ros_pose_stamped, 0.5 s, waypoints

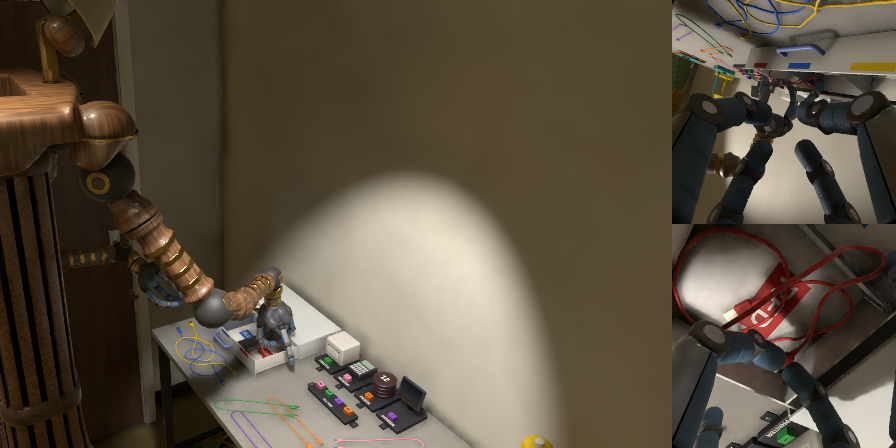R 656 -120 54, 11 -1 -99, 99 -10 11, 4, tips 0 -11 163, 116 0 177, 0 12 164, -116 0 177. L 417 180 170, 48 -75 -46, 13 57 -81, 40, tips 0 29 179, 29 0 179, 0 -30 179, -29 0 179. Base. Camera -294 -1619 1277, 57 72 -38, 80 -60 6
right_pose: {position: {x: 0.6561, y: -0.1198, z: 0.0545}, orientation: {x: 0.740, y: 0.670, z: 0.039, w: 0.042}}
right_gripper: {position: 0.0041}
right_thumb: {thumb_x: 0.0000, thumb_y: -0.0113, thumb_z: 0.1634}
right_index: {index_x: 0.1155, index_y: 0.0001, index_z: 0.1769}
right_middle: {middle_x: 0.0000, middle_y: 0.0123, middle_z: 0.1635}
right_ring: {ring_x: -0.1156, ring_y: 0.0001, ring_z: 0.1769}
left_pose: {position: {x: 0.4173, y: 0.1801, z: 0.1697}, orientation: {x: -0.060, y: 0.851, z: -0.458, w: 0.249}}
left_gripper: {position: 0.0395}
left_thumb: {thumb_x: 0.0000, thumb_y: 0.0294, thumb_z: 0.1786}
left_index: {index_x: 0.0289, index_y: -0.0001, index_z: 0.1787}
left_middle: {middle_x: 0.0003, middle_y: -0.0297, middle_z: 0.1789}
left_ring: {ring_x: -0.0289, ring_y: 0.0001, ring_z: 0.1786}
base: {forward: 0.0000, left: 0.0000, turn_left: 0.000}

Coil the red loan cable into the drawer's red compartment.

right_pose: {position: {x: 0.6577, y: -0.1210, z: 0.0345}, orientation: {x: 0.722, y: 0.675, z: 0.099, w: 0.110}}
right_gripper: {position: 0.0000}
right_thumb: {thumb_x: 0.0000, thumb_y: -0.0034, thumb_z: 0.1573}
right_index: {index_x: 0.1153, index_y: 0.0000, index_z: 0.1770}
right_middle: {middle_x: 0.0000, middle_y: -0.0016, middle_z: 0.1525}
left_pose: {position: {x: 0.4178, y: 0.1801, z: 0.1695}, orientation: {x: -0.060, y: 0.851, z: -0.458, w: 0.249}}
left_gripper: {position: 0.0398}
left_thumb: {thumb_x: 0.0000, thumb_y: 0.0298, thumb_z: 0.1786}
left_index: {index_x: 0.0290, index_y: -0.0001, index_z: 0.1786}
left_middle: {middle_x: 0.0003, middle_y: -0.0298, middle_z: 0.1789}
base: {forward: -0.0001, left: 0.0000, turn_left: 0.000}
